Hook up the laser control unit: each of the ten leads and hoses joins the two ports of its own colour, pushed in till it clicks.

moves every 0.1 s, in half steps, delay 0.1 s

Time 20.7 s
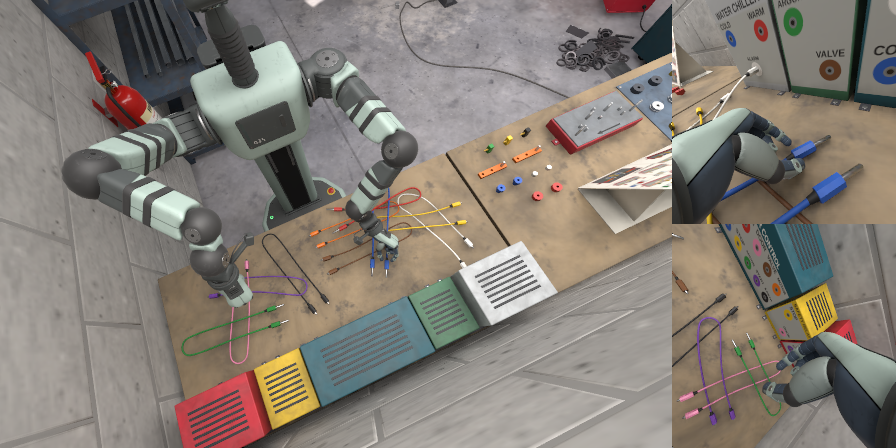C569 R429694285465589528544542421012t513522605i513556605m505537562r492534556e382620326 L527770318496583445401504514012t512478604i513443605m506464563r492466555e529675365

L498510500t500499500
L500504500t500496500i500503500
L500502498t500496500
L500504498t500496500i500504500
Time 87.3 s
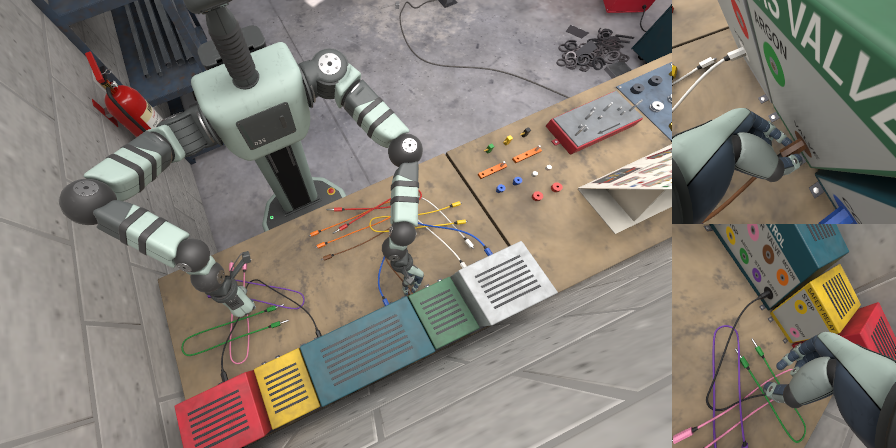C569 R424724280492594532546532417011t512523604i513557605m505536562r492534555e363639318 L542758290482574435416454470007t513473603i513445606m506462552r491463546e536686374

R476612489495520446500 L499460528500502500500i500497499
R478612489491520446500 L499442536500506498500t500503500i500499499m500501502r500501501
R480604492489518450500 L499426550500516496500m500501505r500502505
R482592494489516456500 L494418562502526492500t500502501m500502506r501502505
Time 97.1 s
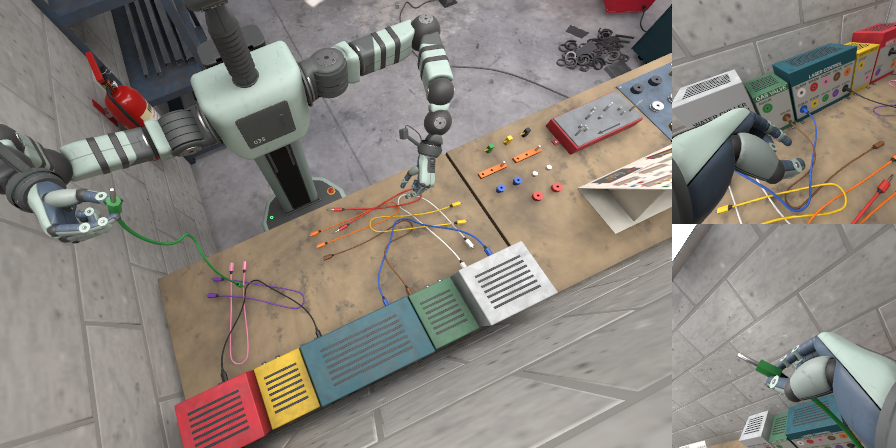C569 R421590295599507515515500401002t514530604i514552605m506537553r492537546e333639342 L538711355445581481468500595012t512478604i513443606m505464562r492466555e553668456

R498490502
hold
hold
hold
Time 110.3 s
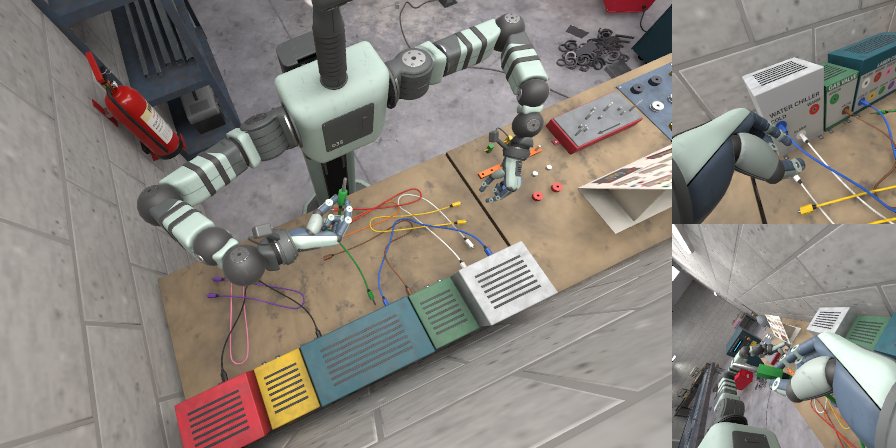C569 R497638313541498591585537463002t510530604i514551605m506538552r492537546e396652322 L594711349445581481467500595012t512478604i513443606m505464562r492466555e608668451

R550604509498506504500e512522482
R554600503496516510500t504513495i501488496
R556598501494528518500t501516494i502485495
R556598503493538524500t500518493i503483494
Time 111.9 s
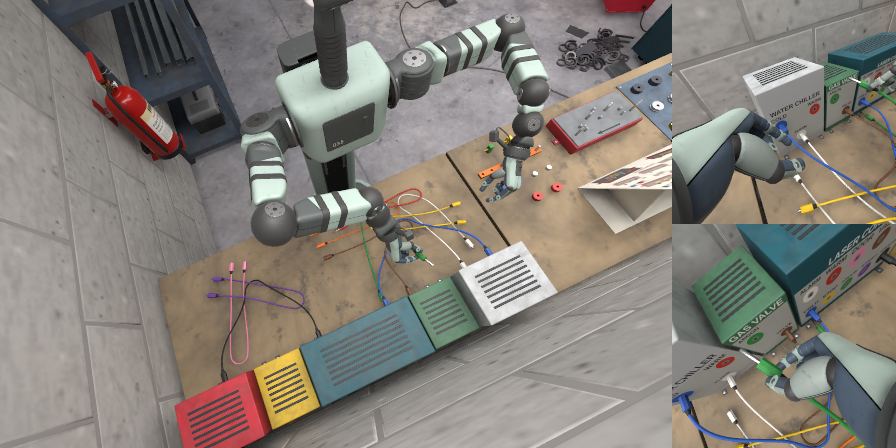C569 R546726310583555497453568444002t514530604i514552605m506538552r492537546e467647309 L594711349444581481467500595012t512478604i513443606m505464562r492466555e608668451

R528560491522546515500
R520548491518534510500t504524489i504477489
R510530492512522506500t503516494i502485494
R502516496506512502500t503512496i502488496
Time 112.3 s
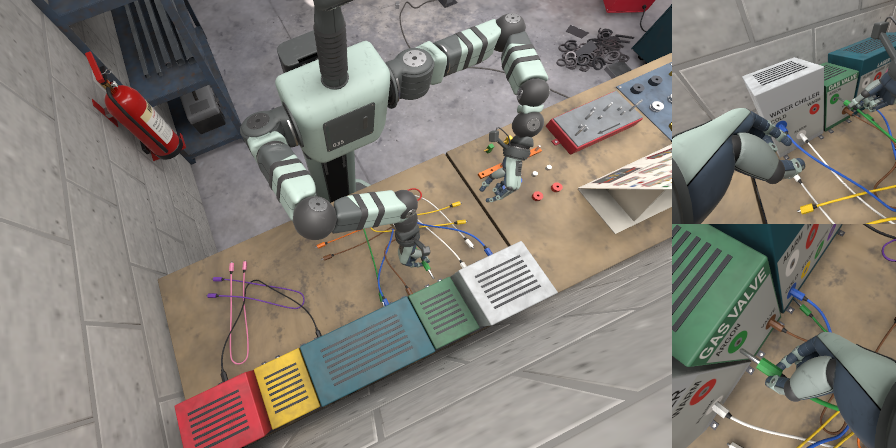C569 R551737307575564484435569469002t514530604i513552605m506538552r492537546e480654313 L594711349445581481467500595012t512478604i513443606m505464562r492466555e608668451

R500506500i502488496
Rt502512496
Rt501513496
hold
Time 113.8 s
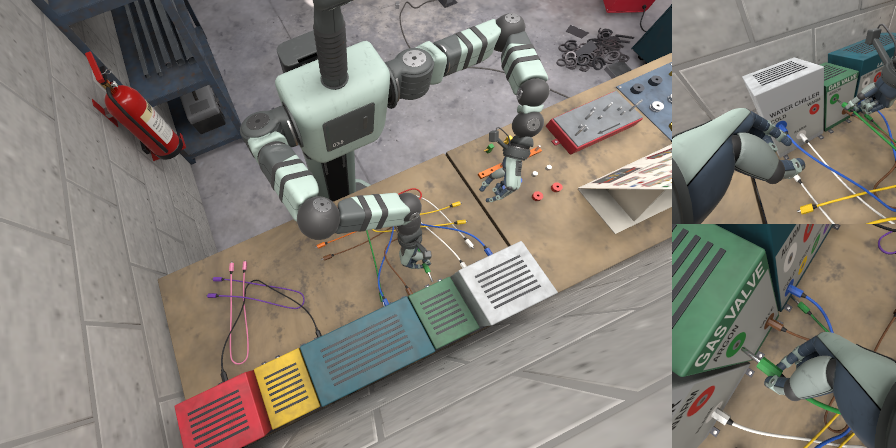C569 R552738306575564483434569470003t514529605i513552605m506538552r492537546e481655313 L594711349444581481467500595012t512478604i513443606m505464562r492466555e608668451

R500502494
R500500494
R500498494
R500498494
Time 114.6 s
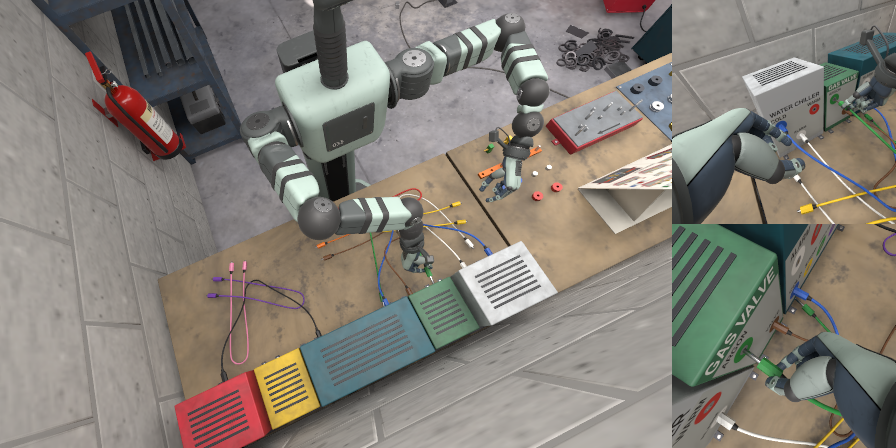C569 R553738303575564483434569470003t513530604i513552605m506538552r492537546e481656313 L594711349444581481467500595012t512478604i513443606m505464562r492466555e608668451

R496498486
R498498488
hold
Rt503515495i503484495
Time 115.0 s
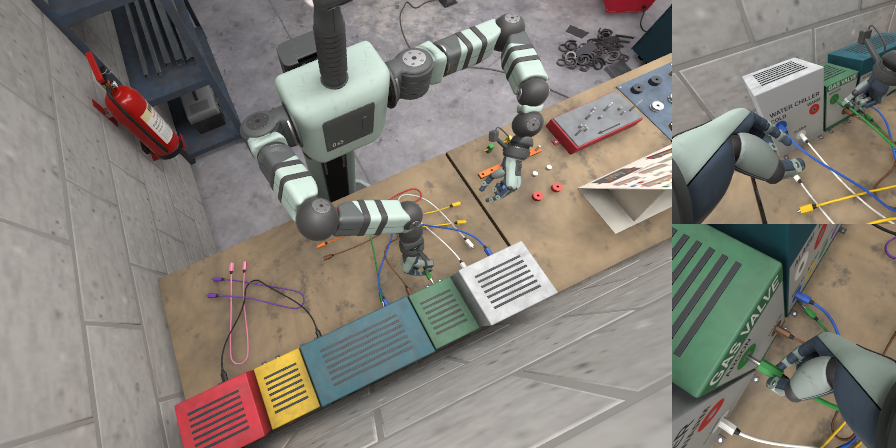C569 R553738301575564483434569470003t512530604i513553605m506538552r492537546e480656313 L594711350445581481467500595012t512478604i513443606m505464562r492466555e608668451

Rt503518493i503482493
Rt504520491i504479491
R500498494t505524489i505475489
R502496486t505526487i505473487
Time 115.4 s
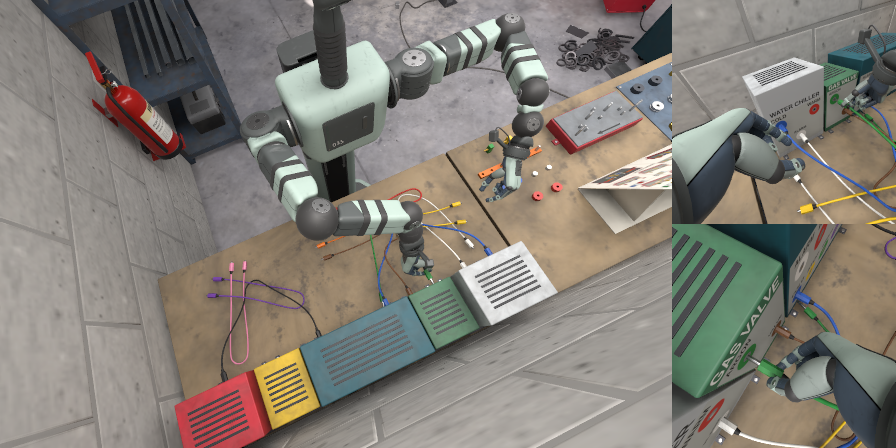C569 R553738301575564484434569470002t512531604i513552605m506538552r492537546e480656313 L594711349445581481467500595012t512478604i513443606m505464562r492466555e608668451

R504496482t505526488
R507496478
Rt502513495i502486495
R500496492t500500499i499500500
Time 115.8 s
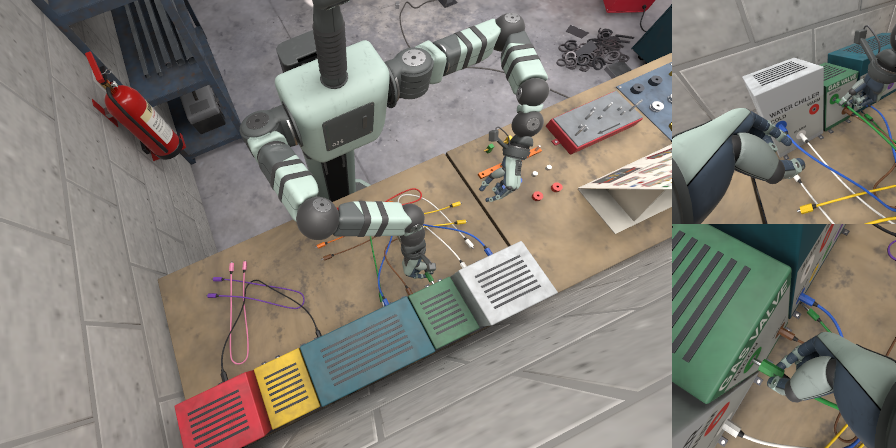C569 R554738299575564484434569471002t511531604i513553605m506538552r492537546e481656313 L594711350445581481467500595012t512478604i513443606m505464562r492466555e608668451

R498498498t501499500
R498500502t501499500i500500499
R492502512494506498500t501499500i500500499
R483502528482516492500i500501500e512512504
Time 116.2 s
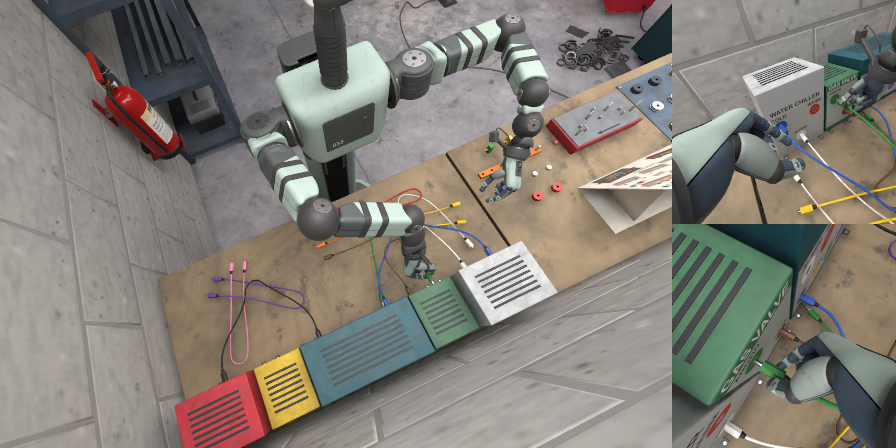C569 R553738299575563481434569470006t511528604i513555605m506538552r492537546e481656313 L594712349444581481467500595012t512478604i513443606m505464562r492466555e608668451

R483502532480518490500t500497500i500503500
R490500520
Rt500496500i500501500m500499504r500499503
Rt501497500i500499500m500498506r500497505
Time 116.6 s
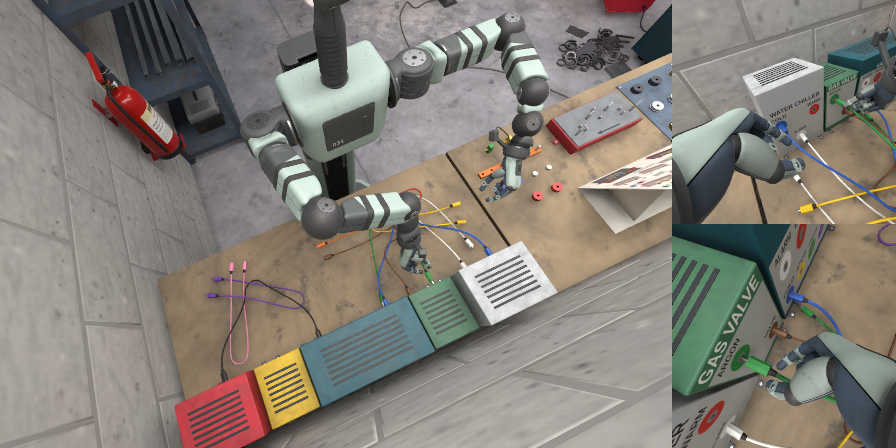C569 R551739303576557470435570470009t511525604i513557605m506538553r492536547e483658314 L594711350445581481467500595012t512478604i513443606m505464562r492466555e608668451

Rt501497500m500500506r500498506
Ri500499500m500500503r500498505
Rt501501500i500499500m499500505r500500505
R496498502t500504500i500496500
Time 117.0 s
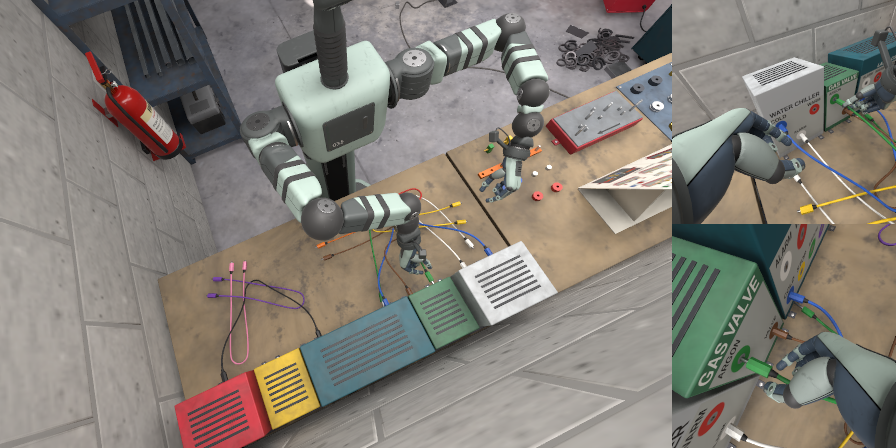C569 R551739303576558470435570470011t512523604i513556605m506537559r492533554e482658314 L594711349444581481467500595012t512478604i513443606m505464562r492466555e608668451

hold
R496500500498498500500i500496500
Rt500503500i500495500m500500501
R498498500500500500500
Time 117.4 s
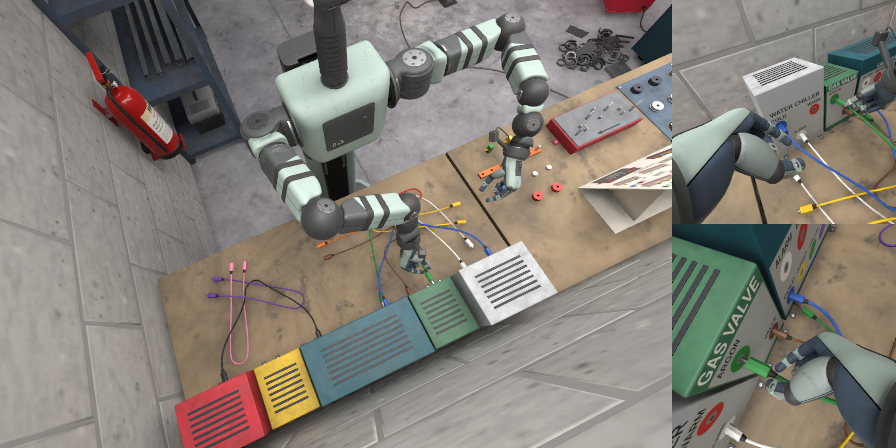C569 R551739302576557470435569469004t512527604i513552605m505537562r492534556e482658314 L594711349445581481467500595012t512478604i513443606m505464562r492466555e608668451

Rt500503500i500495500
R498498500t500503500i500495500
R498498498i501495500
R500496494t500503501i500500499
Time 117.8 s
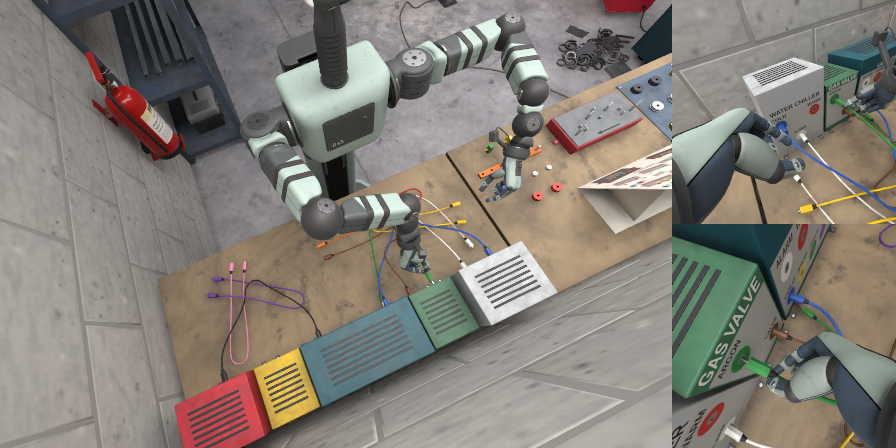C569 R551739302576558470435569469000t512530604i513548606m505537563r492534556e482657314 L594711349445581481467500595012t512478604i513443606m505464562r492466555e608668451

R502496490t501507498i502490497m500500499r500500499
R504496488t502516494i503481492m500500497r500500497
R504494486t503522490i505474488
R506492480m500500497
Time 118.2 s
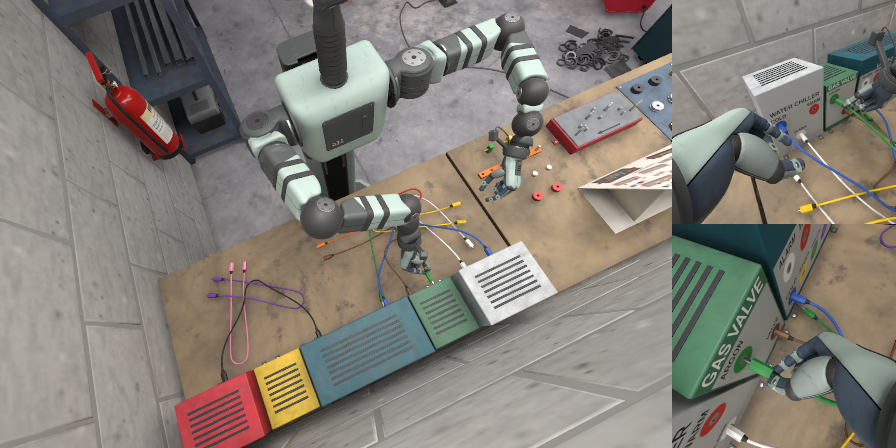C569 R552738302576558471435569469000t513531604i515547606m505537560r492534553e482657314 L594711350445581480467500595012t512478604i513443606m505464562r492466555e608668451

R509492472m500500497r500500498
R509492470r500500498
R511492466m500500497r500500498
R513490462
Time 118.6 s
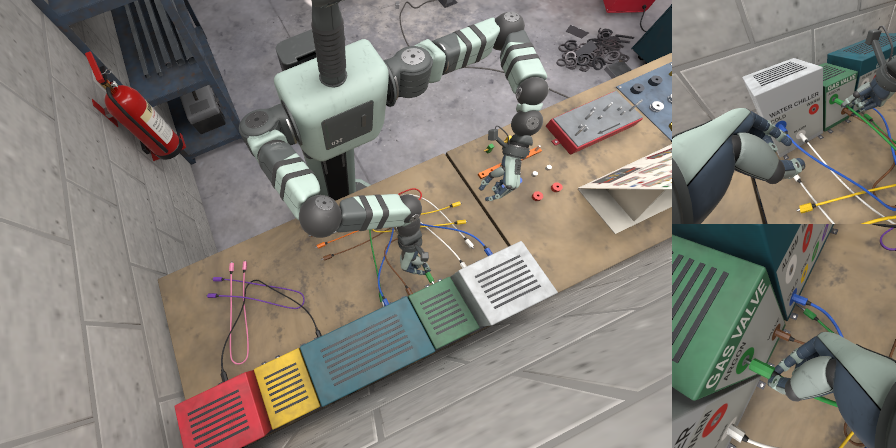C569 R552738300576559471435569470000t511532604i513548606m505537557r492534551e482657314 L594711350445581480467501595012t512478604i513443606m505464562r492466555e608668451

R511490464m500500497r500500498
hold
hold
R507490474i505474488m500501498r500501498
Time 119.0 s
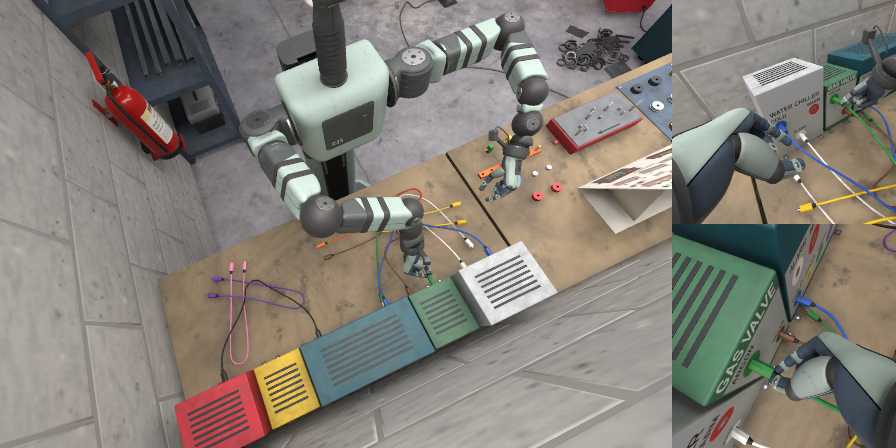C569 R553738299576559472435569470000t511532604i513548606m505537555r492534549e482657314 L594711350445581480467500595012t512478604i513443606m505464562r492466555e608668450

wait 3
Rt504520491r500501499
hold
Ri505474488
R505492476t503511495i503484493m500499502r500499502
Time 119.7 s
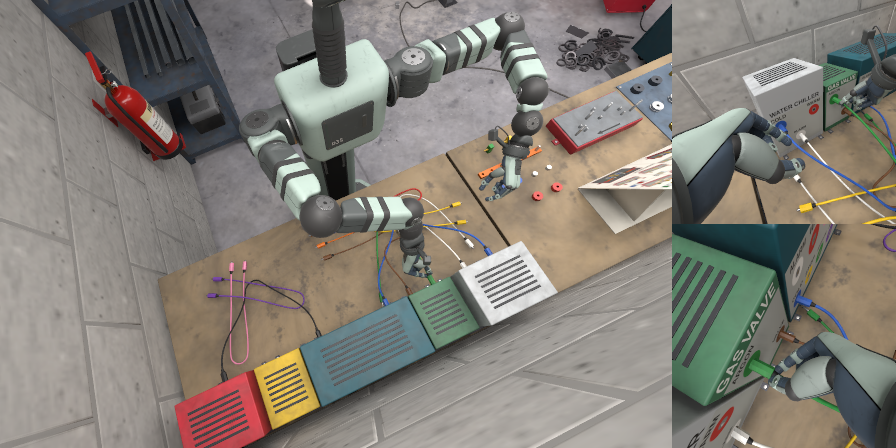C569 R553738299576559472435569470000t511533604i513548606m505538553r492536547e482657314 L594711350445581480467501595012t512478604i513443606m505464562r492466555e608668450

R504492480t502497500i501499498m500499503r500498505
R502494484498500498500t501490501i499508499m500498507r500499505
R500496490t501489501i499509499m500499507r500499505
R498498498500500500500t501489501i500507499r500500505
R492500514t500495500i500503499m500500502
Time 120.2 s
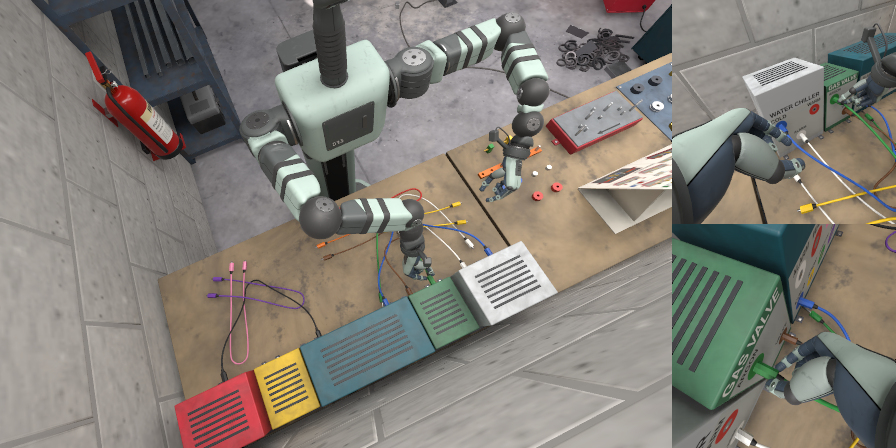C569 R553738297576558471435570470009t512524604i512556605m505536560r492534553e482657313 L594711349444581481467500595012t512478604i513443606m505464562r492466555e608668450

R484490516500498500500t500499500i500501500m500501501r500500502
R474482513498494502500t500501500i500499501
R456476509498484508500
R438474506496472512500t500501500
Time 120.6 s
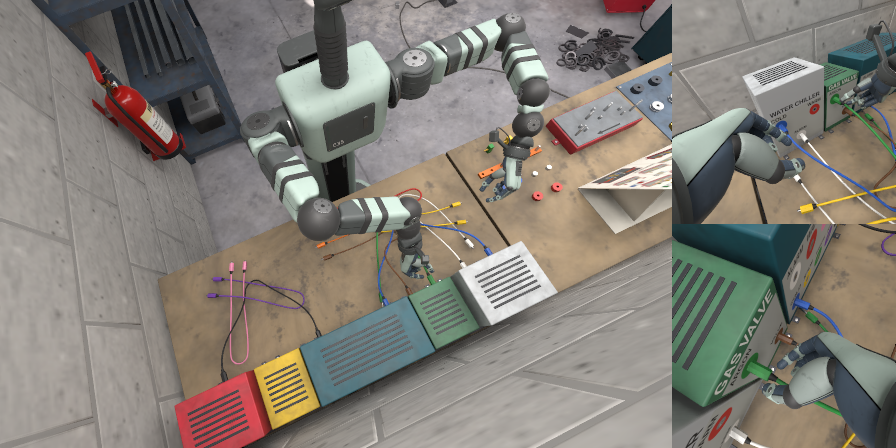C569 R550735300576560474435568467014t513521604i513558606m505537562r492534556e478653312 L594711350444581481467500595012t512478604i513443606m505464562r492466555e608668451

R422476508494458518500
R416482512489448524500
R416492516485440528500
R421502522481436528500e440482489
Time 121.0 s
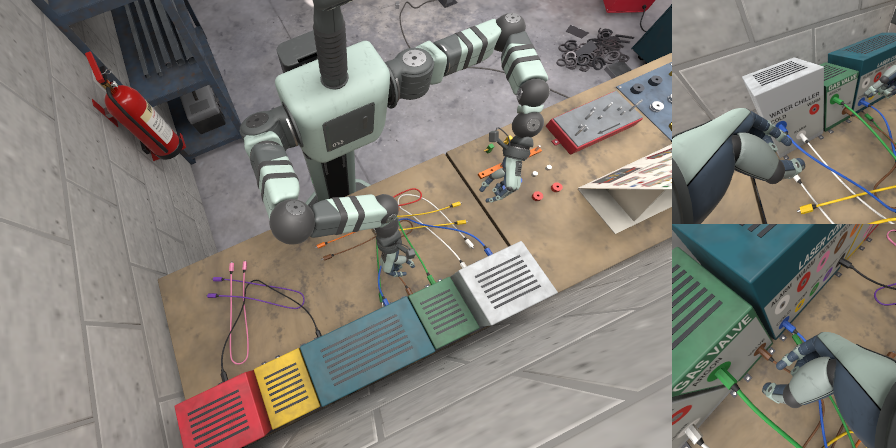C569 R533732302571570494441556442013t513522604i513557606m505537562r492534556e463645308 L594711349445581481467500595012t512478604i513443606m505464562r492466555e608668451

R429514528479436523500
R439524532477436521500
R449534539474434519500
R459542543472436517500
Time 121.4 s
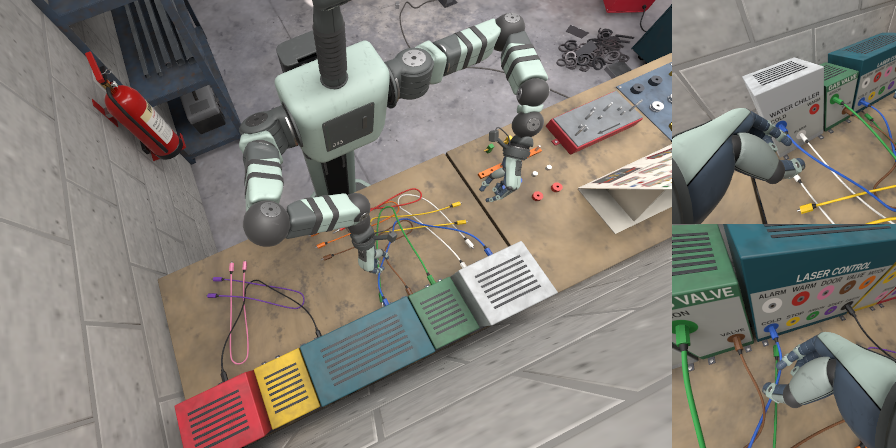C569 R518736309556582513469535411013t513522604i513557606m505537562r492534556e455645307 L594711349444581481467500595012t512478604i513443606m505464562r492466555e608668451

R469550547470436513500
R481554552470436509500e500556486
R493556554472442505500e490570486
R501554552474448501500e494560490
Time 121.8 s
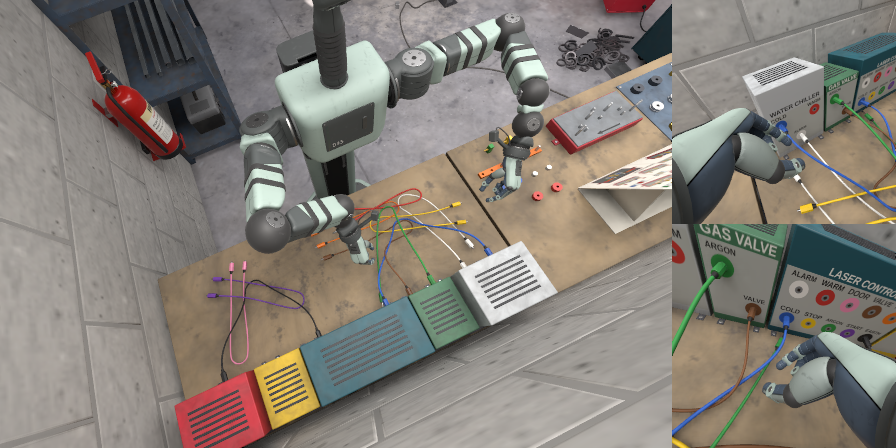C569 R512747319540590517513512402013t513522604i513557606m505537562r492534556e455656304 L594711349444581481467500595012t512478604i513443606m505464562r492466555e608668451

R507552550478456501500e516542496
R513546548482466500500e542528505
R517538542486476500500e546528511
R517532534492486500500e546530509
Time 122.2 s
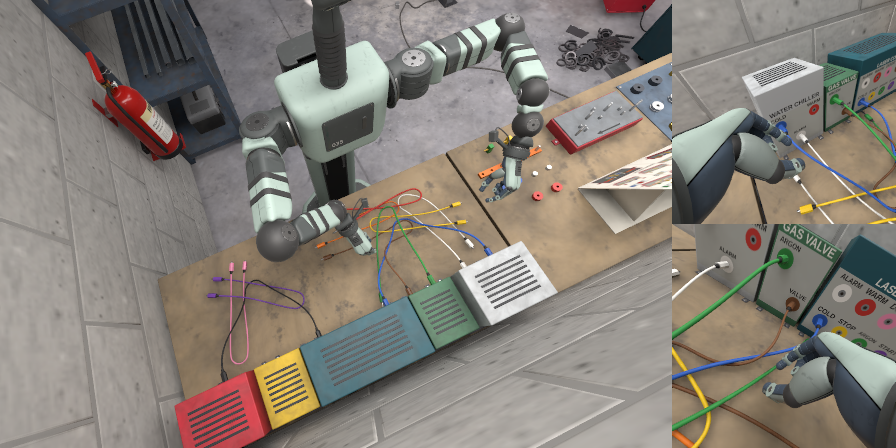C569 R514759329535592514541498409013t513522604i513557606m505537562r492534556e462664304 L594711349445581481467500595012t512478604i513443606m505464562r492466555e608668451

R513522526498492498500e534522507
R508512516e514516504
R502506508e504510498
Re500504500
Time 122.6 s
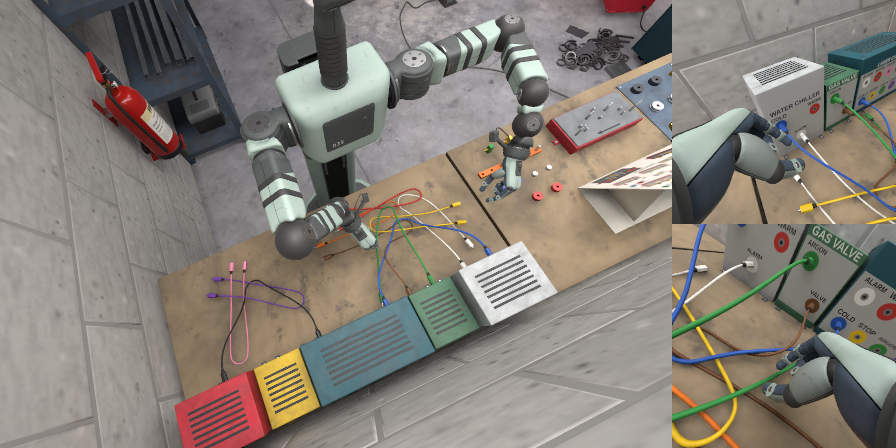C569 R517763334535593514546496411013t513522604i513557606m505537562r492534556e466668306 L594711349444581481467500595012t512478604i513443606m505464562r492466555e608668451

Re500500500
Re498500500
Re500500498
Re500500498
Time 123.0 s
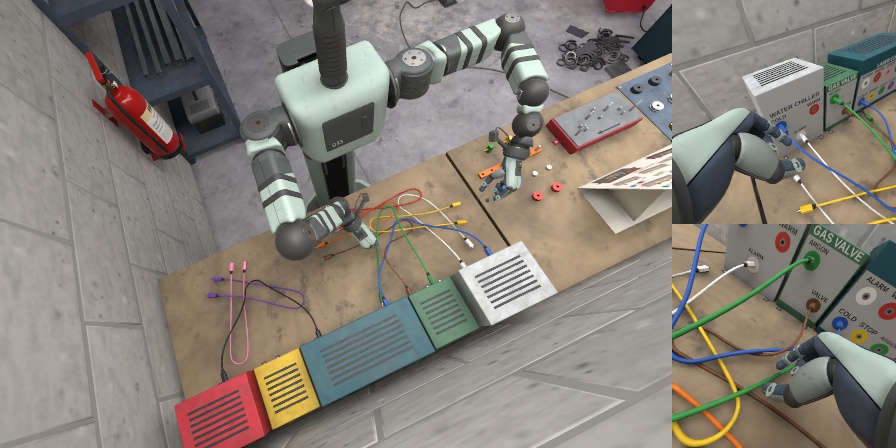C569 R517763334535592514546496411013t513522604i513557606m505537562r492534556e467668306 L594711349444581481467500595012t512478604i513443606m505464562r492466555e608668451

Re498500500
Re498500500
Re500500500
Re500500500
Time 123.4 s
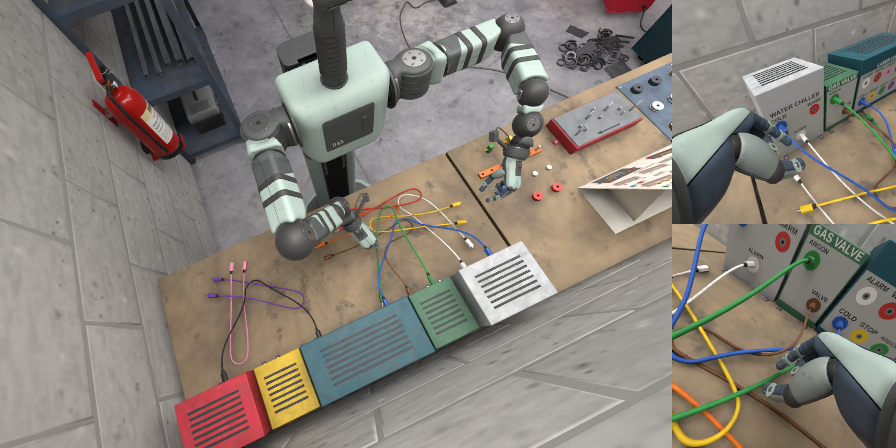C569 R517763334535592514546496411013t513522604i513557606m505537562r492534556e466668306 L594711349445581481467500595012t512478604i513443606m505464562r492466555e608668451

Rt500501500i500497499
R500502502t500504500i500493500
R504504504t500505500
R508508504t500505500i500495500
R510510504498502500500t500505500i500497500
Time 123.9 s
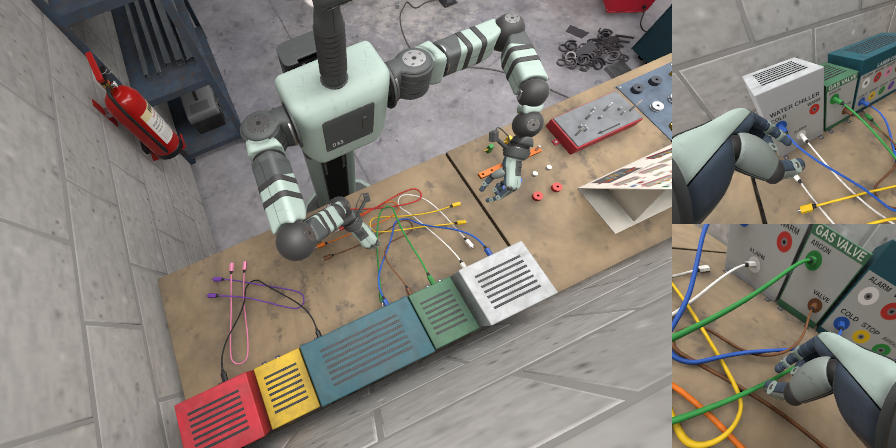C569 R519764335535592514546496411005t513526605i513551606m505537562r492534556e466670306 L594711349445581481467500595012t512478604i513443606m505464562r492466555e608668451

R510508504t500501500i501496499
R510510504t501507498i502490497m500500499r500500499
R508512504t500502500i500499500m500500501r500499500
R506514504
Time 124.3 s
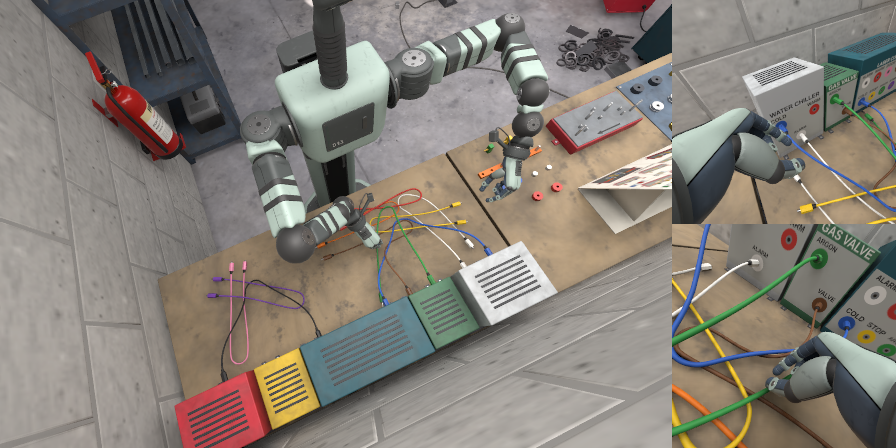C569 R521767335536593513545495411000t513531604i514544604m505537562r492534555e466676306 L594711349445581481467500595012t512478604i513443606m505464562r492466555e608668451

R502518504i499505501m500500501
R498520502
R494516498r500501500
R490508496
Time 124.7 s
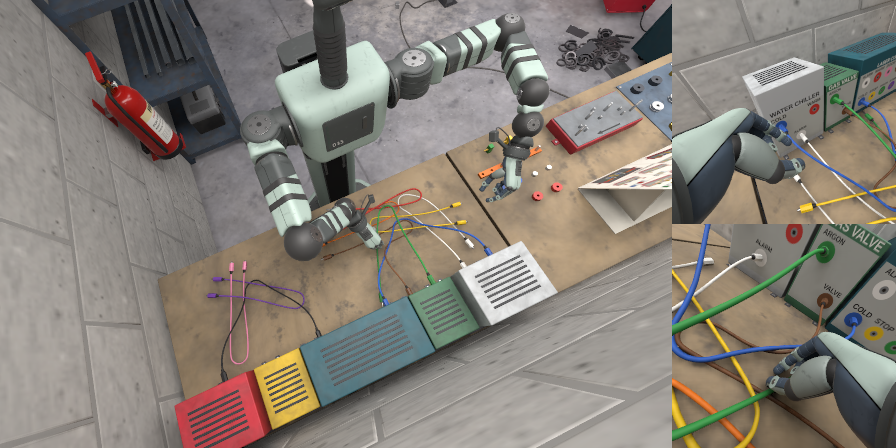C569 R522770336536593513545495411000t514530605i513548605m505537563r492533556e470676307 L594711349445581481467500595012t512478604i513443606m505464562r492466555e608668451

R480506492
R472506485t497500500
R467504479500500502500t495499500
R461504479t493498500
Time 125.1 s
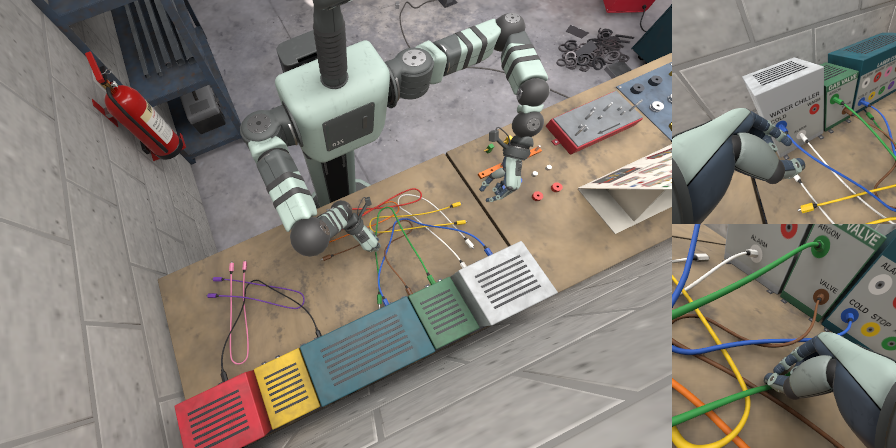C569 R518771333535593513545496411000t517531604i513548605m505537563r492534556e475671309 L594711349444581481467500595012t512478604i513443606m505464562r492466555e608668451

R459502479t492498500e538476517
R459502477t491498500
R459502477t491498500
R457502475e530506517
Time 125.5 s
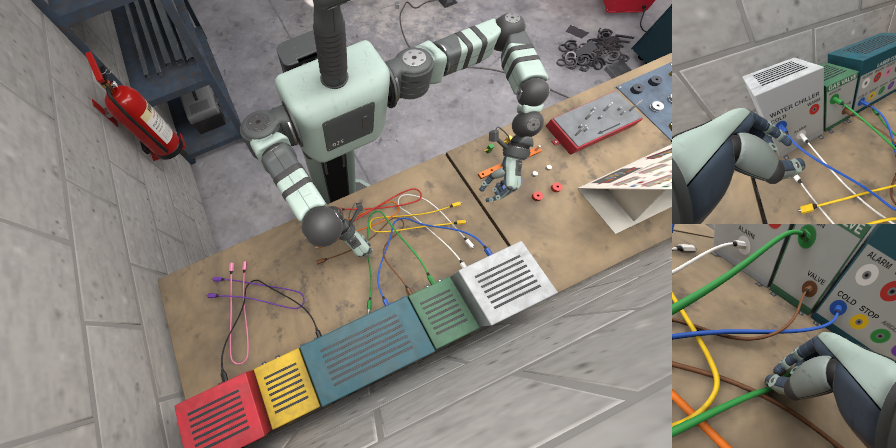C569 R510771328535593514545496411000t515531604i513548605m505537563r492534556e484666314 L594711350445581481467500595012t512478604i513443606m505464562r492466555e608668451

R459502475t492498500e506516504
R457504477t493498500e490524492
R457504479e476526483
R457504479e476526485
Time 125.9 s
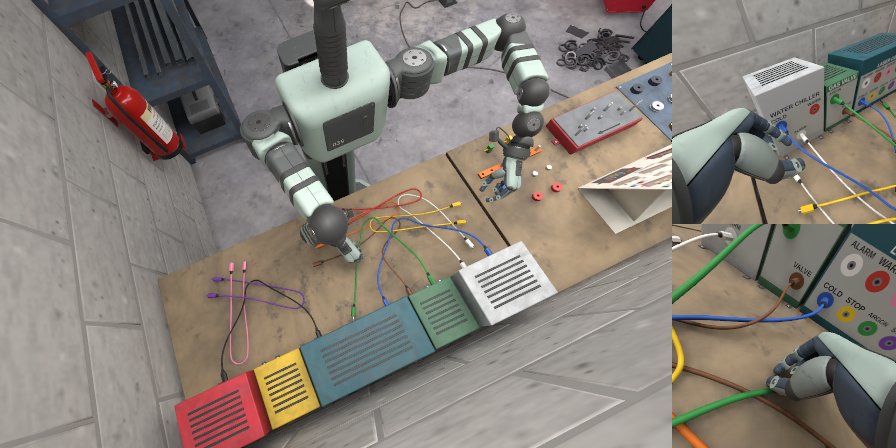C569 R502771323535593514545496411000t513531604i513548605m505537563r492534556e483670313 L594711349444581481467500595012t512478604i513443606m505464562r492466555e608668451

R457504479e480524488
R457504479t493497500e476522487
R456504481e461518479
R456504481e441510471
